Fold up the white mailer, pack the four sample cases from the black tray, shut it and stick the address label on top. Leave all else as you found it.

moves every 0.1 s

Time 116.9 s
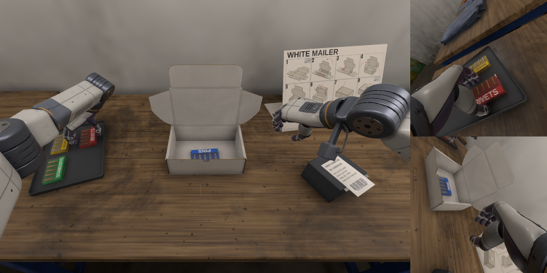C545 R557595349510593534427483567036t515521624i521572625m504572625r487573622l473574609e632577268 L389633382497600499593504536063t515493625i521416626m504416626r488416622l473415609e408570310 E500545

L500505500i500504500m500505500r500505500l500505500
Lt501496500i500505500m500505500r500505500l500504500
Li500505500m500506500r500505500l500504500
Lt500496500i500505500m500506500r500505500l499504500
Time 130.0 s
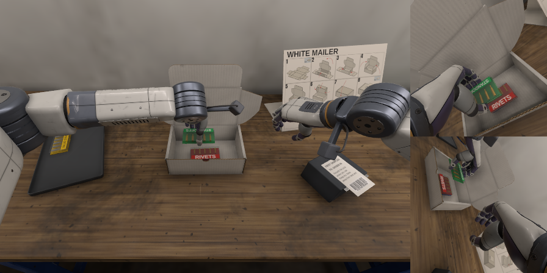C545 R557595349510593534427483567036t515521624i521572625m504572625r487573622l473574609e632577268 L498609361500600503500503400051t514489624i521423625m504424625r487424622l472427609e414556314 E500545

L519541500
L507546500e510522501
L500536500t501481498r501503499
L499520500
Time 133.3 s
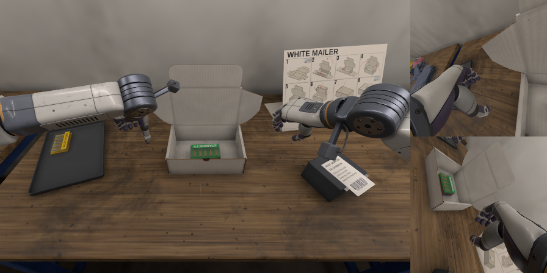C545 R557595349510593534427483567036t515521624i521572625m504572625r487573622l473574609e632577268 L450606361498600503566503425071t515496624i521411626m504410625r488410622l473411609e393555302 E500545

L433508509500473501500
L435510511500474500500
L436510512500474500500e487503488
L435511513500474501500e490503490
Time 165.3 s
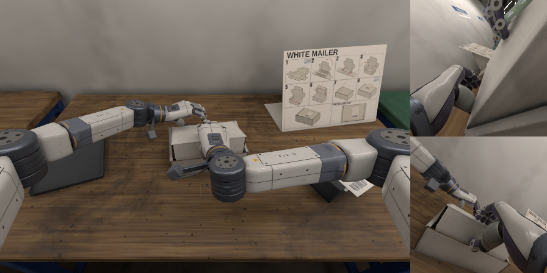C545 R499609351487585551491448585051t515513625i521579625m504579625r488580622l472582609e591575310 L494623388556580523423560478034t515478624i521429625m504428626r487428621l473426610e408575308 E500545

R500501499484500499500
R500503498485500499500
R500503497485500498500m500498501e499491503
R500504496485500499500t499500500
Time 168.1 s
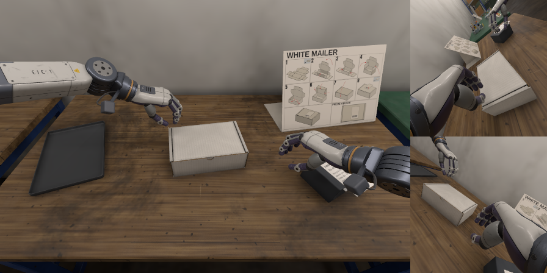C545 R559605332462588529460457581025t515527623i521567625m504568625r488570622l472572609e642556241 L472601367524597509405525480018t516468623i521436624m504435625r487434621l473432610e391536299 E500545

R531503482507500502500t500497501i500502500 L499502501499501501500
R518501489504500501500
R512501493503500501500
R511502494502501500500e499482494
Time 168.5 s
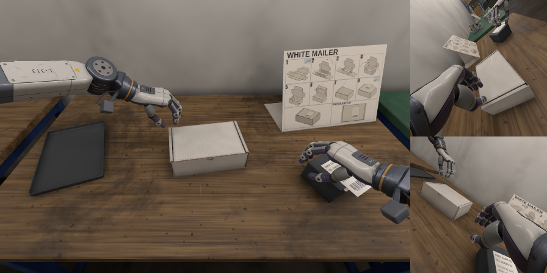C545 R569606326460585536461450577030t515525624i521569625m504569625r488570622l472572609e642550228 L472601366523597508405524481022t515472625i521435626m504435625r487434621l473432610e392535298 E500545

R509502494502500500500e498478498
R508501494502500500500e498481498
R509501493502500501500e498486494
R510501493502500501500
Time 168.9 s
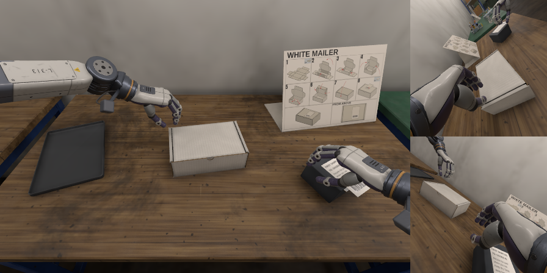C545 R573606324460583539462447576030t515524624i521569625m504569625r488570622l472572609e641543226 L472601366523597508405524481022t515472625i521435626m504435625r487434621l473432610e392535298 E500545

R510502493502500501500
R510501493502500500500
R510501493502500500500
R518502487504501501500
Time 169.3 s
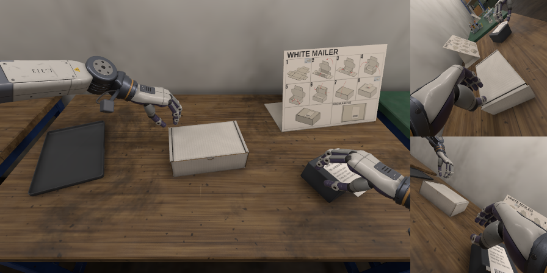C545 R577606321460582541462444574030t515524624i521569625m504569625r488570622l472572609e640538224 L472601366523597508405524481022t515472625i521435626m504435625r487434621l473432610e392535298 E500545

R536504475509502502500
R550505468513502503500
R554508468515502504500
R548513476517502504500
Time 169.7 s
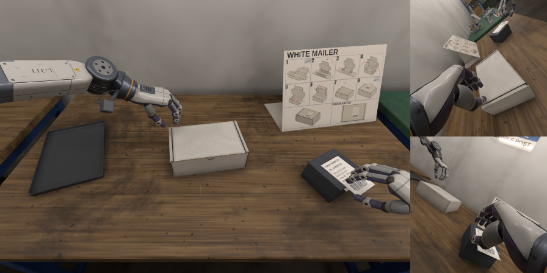C545 R595607311458572555467432565030t515524624i521569625m504569625r488570622l472572609e637530218 L472601366523597508405524481022t515472625i521435626m504435625r487434621l473432610e392535299 E500545

R539519487518502504500
R530522498518502504500
R526524504519503504500
R520520506516503503500
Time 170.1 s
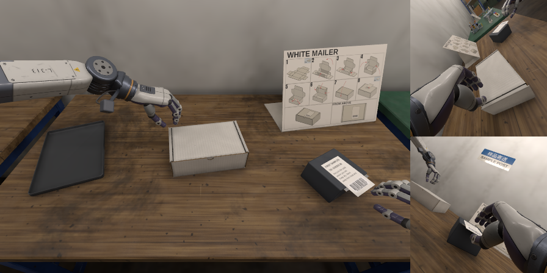C545 R609615308457553573473415546030t515524624i521569625m504569625r488570622l472572609e641541224 L472601366523597508405524481022t515472625i521435626m504435625r487434621l473432610e392535298 E500545

R510512504509502502500
hold
hold
L500500500
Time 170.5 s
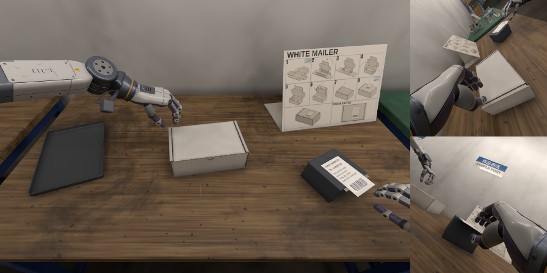C545 R611617309457546578476411539030t515524624i521569625m504569625r488570622l472572609e642546227 L472601366523597508405524481022t515472625i521435626m504435625r487434621l473432610e392535298 E500545

R499500502t500503500i500497500m500497500r500497500l500497500
R494500512t500505499i500499500m500499500
R488501522500501500500t500502500i500498500m500497500
R486501523t500505499i500499500
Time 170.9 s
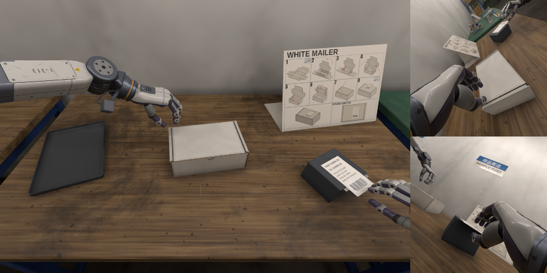C545 R610617313457546578476411539025t515528624i521568625m504568625r488567622l472570609e642548229 L472601366523597508405524481022t515472625i521435626m504435625r487434621l473432610e392535299 E500545

R490500518t500499500
R494500510t500504499i500498500
Rt500498500i500499500
Rt500498501
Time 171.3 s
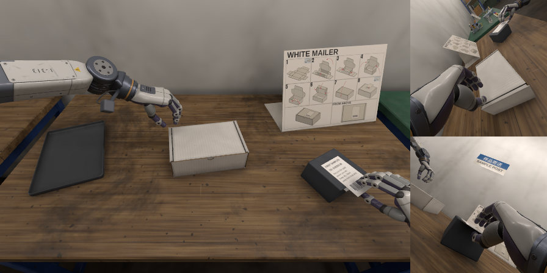C545 R606618319458546578476411540021t515530624i521566625m504566625r488567622l472569609e642550231 L472601366523597508405524481022t515472625i521435626m504435625r487434621l473432610e392535298 E500545

hold
Ri500501500
Rt500505500i500496500m500495500r500495500l500495500
Rt500506500
Rt500506500m500495500r500494500l500495500
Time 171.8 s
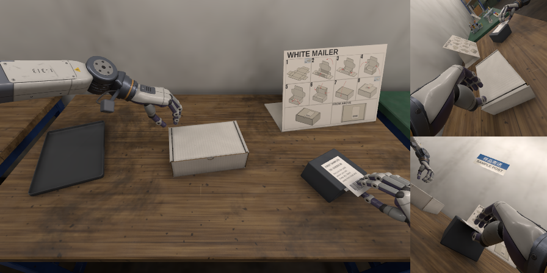C545 R606618319458546578476411540016t515531625i521562625m504562625r488563622l472565609e642550231 L472601366523597508405524481022t515472625i521435626m504435625r487434621l473432610e392535298 E500545

Rt500505500i500496500m500495500r500494500l500495500
Rt500505500i500496500m500495500r500494500l500495500
Rt500505500i500496500m500495500r500494500l500495500
Rt500505500i500496500m500495500r500494500l501495500
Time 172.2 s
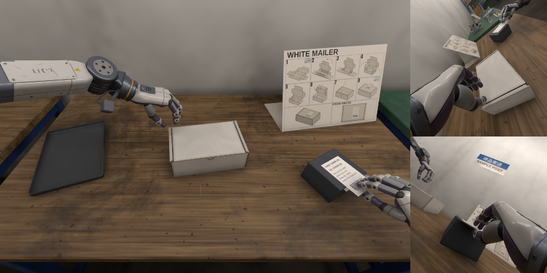C545 R606618319458546578476411540005t515537625i521558625m504556625r488556622l472559609e642550231 L472601366523597508405524481022t515472625i521435626m504435625r487434621l473432610e392535298 E500545

Rt500505500i500496500m500495500r500494500l501495500
Rt500505500i500496500m500495500l500495500
Rt500502499i500495500m500499499l500496500
Rt500501499i500495500r500499499
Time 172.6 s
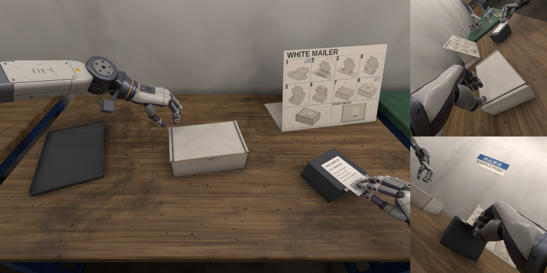C545 R606617319458546578476411540000t515539625i521554626m504554626r488552622l472554609e642550231 L472601366523597508405524481022t515472625i521435626m504435625r487434621l473432610e392535298 E500545

Rt500506498i500499499m500497498r500498499l500496500
Rt501512496i499498498m500496499
Rt501518494i499496497m500495498
R499495502i499493497m500494498r500498499
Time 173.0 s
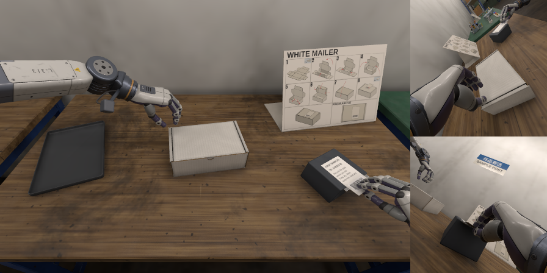C545 R606617319458546578476411539000t515541624i521554625m504553625r487552622l472550609e642550231 L472601366523597508405524481022t515472625i521435626m504435625r487434621l473432610e392535298 E500545

R498485505501500501500r500497499
R497474507502500502500t502514495r501496498
R496467507503500502500
R496462505504500502500r500499500
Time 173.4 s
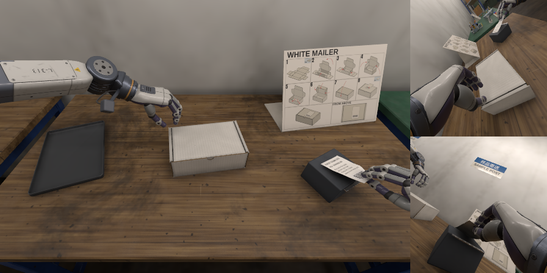C545 R605606321457543579478410537000t515542624i520554625m504552626r488548620l472550609e642546227 L472601366523597508405524481022t515472625i521435626m504435625r487434621l473432610e392535298 E500545

R494458504504500502500t501513495
R485461507503501502500
R466473514502503501500
R450486520502505501500
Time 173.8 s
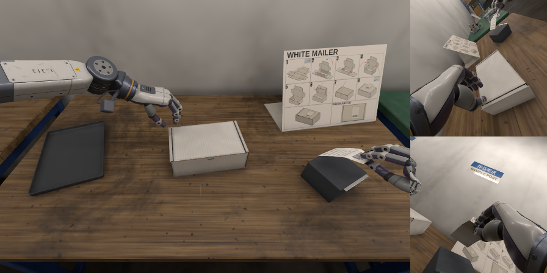C545 R598593325458539582480408534000t515542624i520554625m504552626r488549621l472550609e641541223 L472601366523597508405524481022t515472625i521435626m504435625r487434621l473432610e392535299 E500545

R441496523501505500500
R440500523500505500500
R439501523500506500500m501494497r500499500
R439501523500506500500
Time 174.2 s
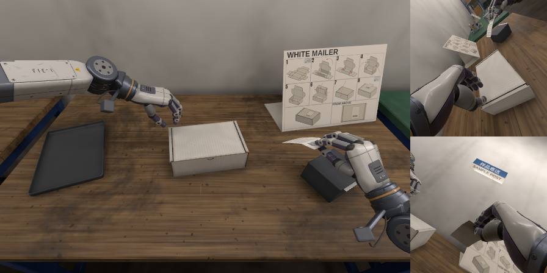C545 R574592334464538585483408535000t515542624i520554625m504552626r487548621l472550609e642553234 L472601366523597508405524481022t515472625i521435626m504435625r487434621l473432610e392535298 E500545

R439501523500506500500
R440501523500505500500
R440501523500505499500e478546562
R440501523500506499500e470545565
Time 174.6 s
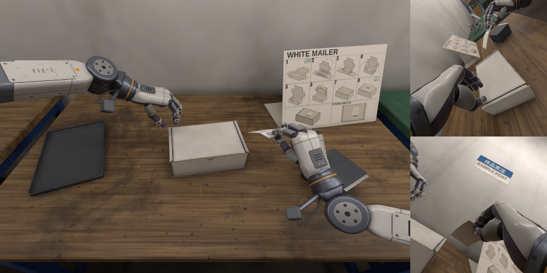C545 R546593345471539588486408536000t515542624i520554625m505552626r487548621l472550609e637572257 L472601366523597508405524481022t515472625i521435626m504435625r487434621l473432610e392535298 E500545

R440501523500506499500e461543564
R439501523500506500500e453542561
R439501524500506500500e446537557
R439501523500506500500e441532552
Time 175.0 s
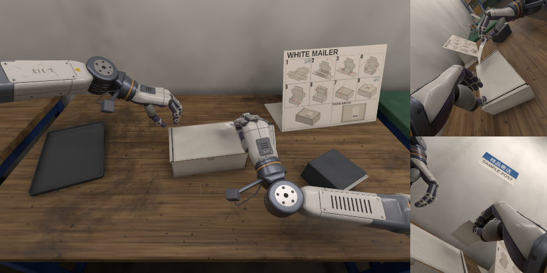C545 R524593353478539589489408537000t515542624i520554625m505552626r487548621l472550609e619589282 L472601366523597508405524481022t515472625i521435626m504435625r487434621l473432610e392535298 E500545

R439501523500506500500t501512496m500493496r500499500e437527546
R450500518500504500500
R473500509500502500500
hold
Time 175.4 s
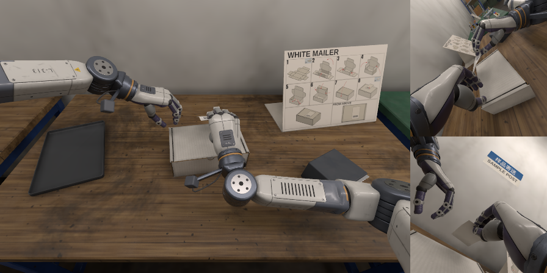C545 R505594360484539591491408538000t515542624i520554625m505552625r487547621l472550609e599597296 L472601366523597508405524481022t515472625i521435626m504435625r487434621l473432610e393535298 E500545

hold
R501500500
R500501501
R500508500
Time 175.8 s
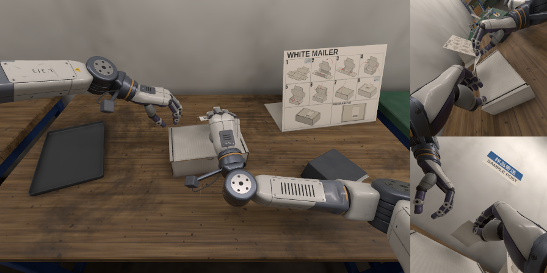C545 R505594360483539591491408538000t515542624i520554625m505552625r487547621l472550609e599597296 L472601366523597508405524481022t515472625i521435626m504435625r487434621l473432610e392535298 E500545

R501516499
R501519498
R501516497 L502500501
R501515493 L516503505500500503500
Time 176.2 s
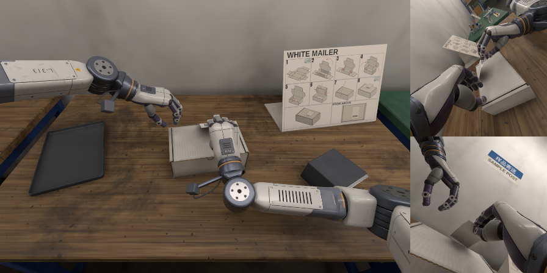C545 R506601359483539591491408538000t515542624i520554625m505552625r487547621l472550609e599600294 L473601367523597508405524481022t515472625i521435626m504435625r487434621l473432610e392535299 E500545

R502515490 L533506509499500506500
R503516489 L545508512498500509500
R503516489 L546508513498500509500
R502515490e501504496 L542509511499500507500
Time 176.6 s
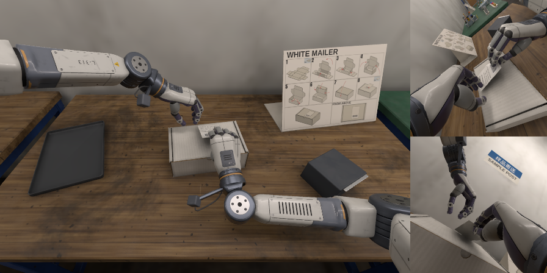C545 R506607355483539591491408538000t515542624i520554625m505552625r487547621l472550609e599603291 L489604371512599505403513480022t515472625i521435626m504435625r487434621l473432610e408531308 E500545

R500515492498500499500 L537512508500500505500
R500512495497500499500 L534514505500500504500
R500510496496500499500 L532515504500500503500
R501506498497500500500t500511496m500493496 L522516502
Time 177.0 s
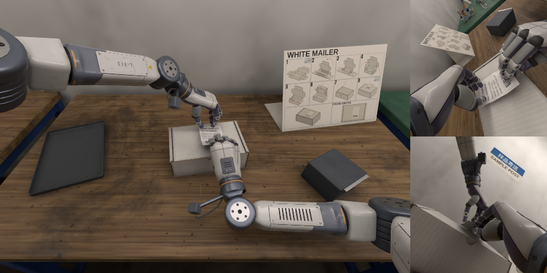C545 R507612352484543589490410541000t515542624i520554625m505552625r487547622l472550609e599604290 L503610374506600504402507480022t515472625i521435626m504435625r487434621l473432610e424532314 E500545

R501502499498500500500 L509517501
L500514501
R499500500 L499512500
hold
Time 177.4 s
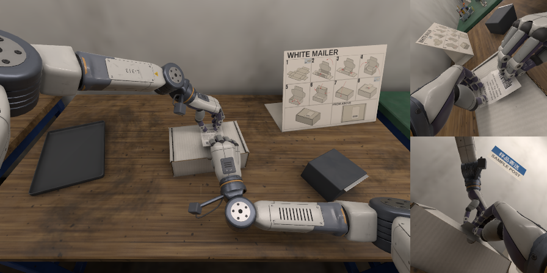C545 R507612353484543589490410542000t515542625i520553625m504552625r487547622l472550609e600604290 L504614374507600505402507480021t516471624i521435626m504435625r487434621l473432610e427535316 E500545

Rt500512495i500495498 L500509499t498501500
Lt498502500
hold
hold
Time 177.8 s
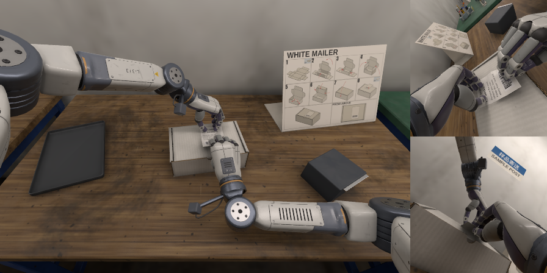C545 R507612353484543589490410542000t515541624i521553625m504552625r487547622l472550609e600604290 L504614374506600505402507480021t516471624i521435626m504435625r487434621l473432610e427535316 E500545

Rt500507498i500498499m500496498
R500499500t500501500i500499500m500499500 Lt498503501
R500498501t500498500i500502500m500502500r500502500l500502500
R500497501t500496500i500504500m500504500r500505500l500504500
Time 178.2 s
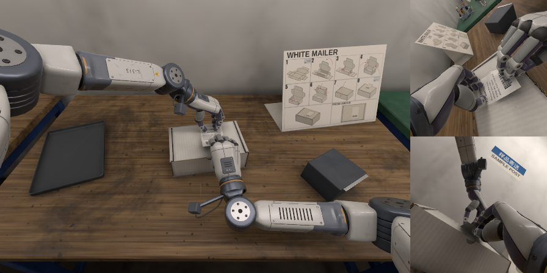C545 R507612353484543589490410542000t515540625i521554625m504553625r487548621l472551609e600604290 L504614374506600505402507480021t515471624i521435626m504435625r487434621l473432610e427535316 E500545

R500496501t500490499i500511500m500510500r500514500l500510500
R500496501t500486499i500511501m500513500r499520502l499514500 Lt498503501
R501496499t500487499r500514500l500511500
R501497497t500490498l500508500
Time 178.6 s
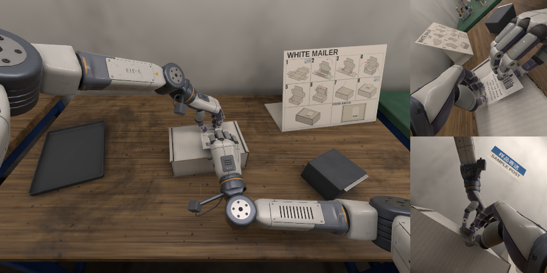C545 R507610353484543589490410542025t516525624i521565625m504565625r487566622l472564609e600604290 L504614374506600505402507480021t516471624i521435626m504435625r487434621l473432610e427535315 E500545

R501496494t499495499i500502500l501505500 Lt497504501
R501496493
R501495493t499500500
R501493493t499502500l500501500 Lt495505502
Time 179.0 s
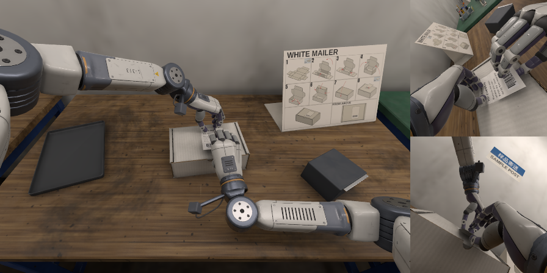C545 R507609352484543589490410542030t516521624i521566625m504566625r487566621l473568609e600604290 L505614374506600505402507480020t517470624i521435626m504435625r487434621l473432610e427535315 E500545

R501490492t498504499 Lt495506502
R501487491
R502486490t498505499 Lt493508501
R502484489
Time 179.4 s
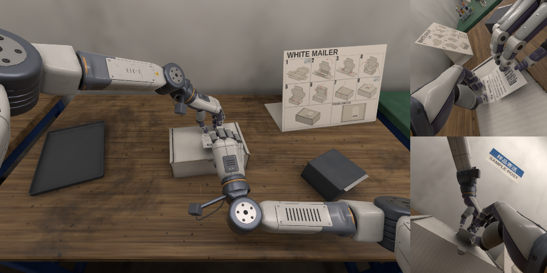C545 R508604348484543589490410542029t515523624i521566625m504566625r487566621l473569609e601603290 L505614374506600504402507480020t519470625i521435626m504435625r487434621l473432610e427535315 E500545

R502484487t499506500 Lt490508501
R502485487t499507499 Lt490508500
R502492491t499506500
Rt500503500
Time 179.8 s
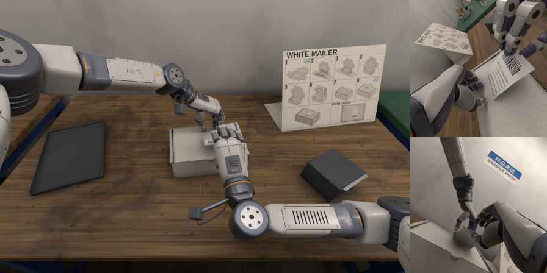C545 R508599344484543589490410542022t514529624i521566625m504566625r487566621l473569609e602603290 L505614374506600505402507480023t513472624i521435626m504435625r487434621l473432610e427535316 E500545

hold
Lt496506501
Rt501499500 L498508502
Lt497506501
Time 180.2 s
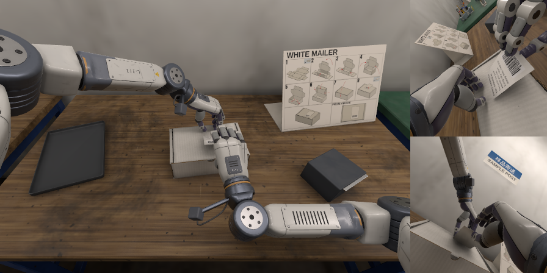C545 R508600344484543589490410542021t514530624i521566625m504566625r487566621l473569609e602603290 L505614374506600505402507480023t513472624i521435626m504435625r487434621l473432610e427535316 E500545

Rt501498500 Lt497505501
R499501504
Rt501498501 Lt498505501
hold
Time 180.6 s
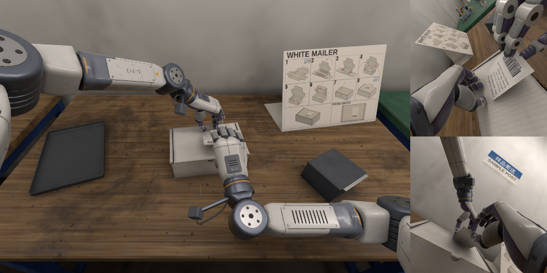C545 R508600345484543589490410542024t515528624i521566625m504566625r487566621l473569609e602602290 L505614374506600505402507480023t514472624i521435626m504435625r487434621l473432610e427535316 E500545

hold
Lt498505501
hold
L498503501
Rt499500500 L498494502t499505501
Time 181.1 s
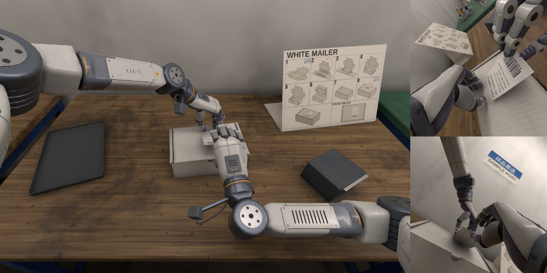C545 R508600345484543589490410542024t516527625i521566625m504566625r487566621l473569609e602602289 L504613374506600505402507480023t513473625i521435626m504435625r487434621l473432610e427535315 E500545

R500498503 L497486502t499505501
R499493504e500493505 L496480499500501498500t501499500
R499489506 L490481494501502497500t502496499
R498489508t500500499 L481485493
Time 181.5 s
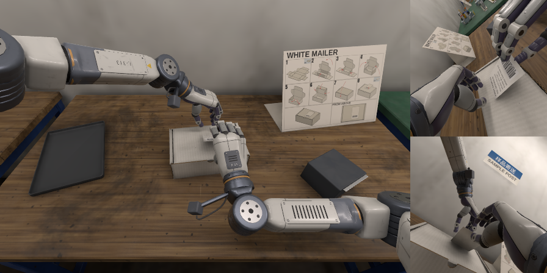C545 R508597347484544589490410542024t515527625i521566625m504566625r487566621l473569609e602601291 L501607373509599505402509482024t514474625i521435626m504435625r487434621l473432610e423532314 E500545

R498490510 L476490494500500498500t501497499
R498490511 L476494495
R499492509 L483497496
L492499497
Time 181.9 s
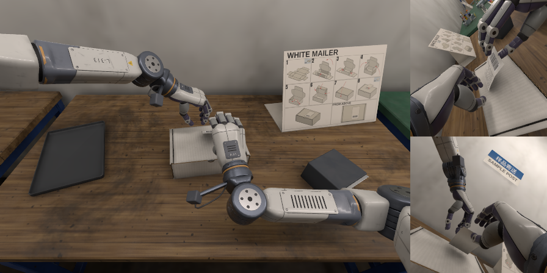C545 R507594350484544588490410543024t515527624i521566625m504566625r487566621l473569609e601599293 L493604371510599505402511481022t515472624i521435626m504435625r487434621l473432610e415530310 E500545

R501499501 L498500499
hold
hold
hold
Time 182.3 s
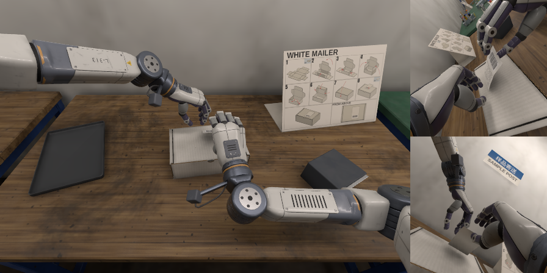C545 R507593350484544589490410542024t515527624i521566625m504566625r487566621l473569609e601599293 L493604371510599505402511481022t515472624i521435626m504435625r487434621l473432610e414530310 E500545

Rt500500501
R500500499
R500500498
hold
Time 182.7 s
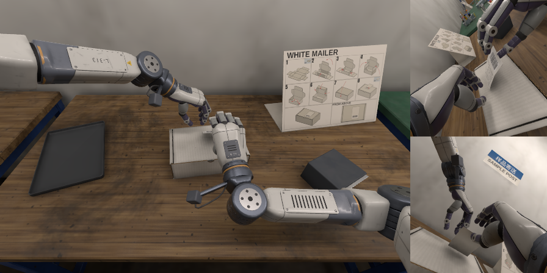C545 R507593350484544589490410542024t515527625i521566625m504566625r487566621l473569609e601599293 L493604371510599505402511481022t515472624i521435626m504435625r487434621l473432610e414530310 E500545

hold
hold
R500499506500498500500 L499498501
R499498513500495500500 L498497503
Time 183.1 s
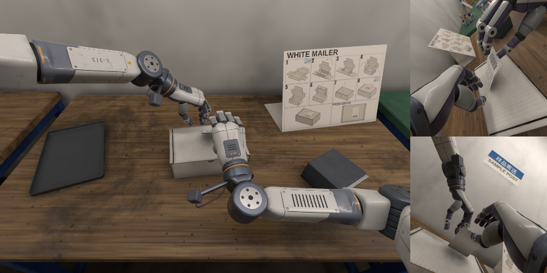C545 R507593351482543588489410542024t515527625i521566625m504566625r487566621l473569609e602598293 L493604371510599505402511481022t515472624i521435626m504435625r487434621l473432610e414530310 E500545

R499498516500494500500 L498495504
R499500515500494500500 L499497503
R499504510500496500500t501501499 L501498501
R500508504 L503500500
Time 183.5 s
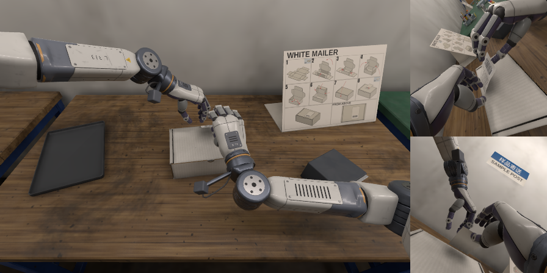C545 R506594356476544587486410541024t515528624i521566625m504566625r487566621l473569609e604595293 L493603372510599505402511481022t515472624i521435626m504435625r487434621l473432610e414530310 E500545

R500512496 L509503498
R501515490 L516506496500500501500
R502518488 L519508495
R503519488t500499500 L519508495500500501500
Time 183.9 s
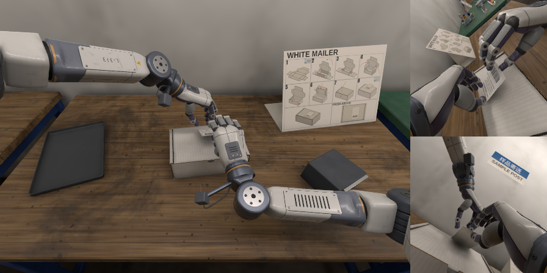C545 R507600353476544587486410541023t516528624i521566625m504566625r487566621l473569609e605598291 L499605371509599505402510481022t515472624i521435626m504435625r487434621l473432610e418529311 E500545

R502520489e502507494 L516511494500500501500
R501520490 L514512494500500502500
R500517493 L511513494
R500514495t499500500 L510512495500500501500
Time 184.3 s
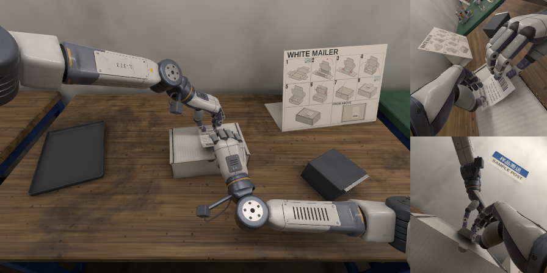C545 R507607349476543587486410541024t515527624i521566625m504566625r487566621l473569609e605601288 L504610368507600505402507481022t515472624i521435626m504435625r487434621l473432610e423529313 E500545

R500508496t499500501 L506509496
hold
hold
hold
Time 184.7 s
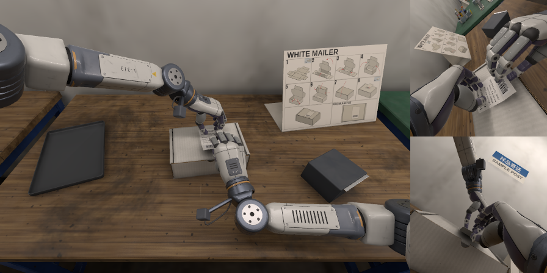C545 R507609348476544587486410541024t515527625i521566625m504566625r487566621l473569609e605602287 L505611367506600505402507481022t515472624i521435626m504435625r487434621l473432610e424530313 E500545

hold
L501504499
L500508498
L500511498
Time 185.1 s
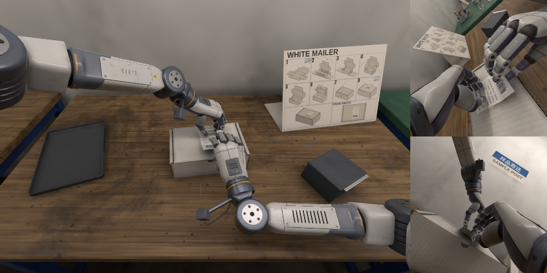C545 R507608348476544587486410541024t515527625i521566625m504566625r487566621l473569609e605602287 L505613367506600505402507481022t515472624i521435626m504435625r487434621l473432610e424531314 E500545

L500510499
Rt500500499 L500511499
L500513499
R500501501 L500513500t501500501
